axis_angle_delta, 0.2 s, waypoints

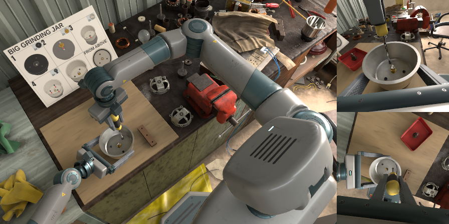R 556 49 204, -1 0 -100, 15 -99 0, 32. L 541 77 69, 15 -85 -50, -98 -17 0, 121. Base. Camera 109 201 1080, 35 -33 -88, -68 -73 0

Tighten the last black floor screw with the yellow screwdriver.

right position: 0.0 -0.1 -0.3; rotation: 0.01 -0.01 -1.00 37.5; gripper: 0.0
left position: 0.0 0.0 0.0; rotation: -0.32 0.68 -0.66 0.1; gripper: 11.2
base: 0.0 0.0 0.0
